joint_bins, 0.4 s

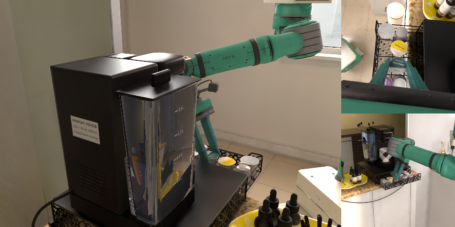R joints -67 98 105 77 96 97 -137, 567 467 57, -28 33 -90, 77 64 0, 48. Camera 842 1226 490, -19 -92 -35, -98 20 -1

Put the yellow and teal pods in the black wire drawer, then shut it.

128 127 129 128 129 127 128 87
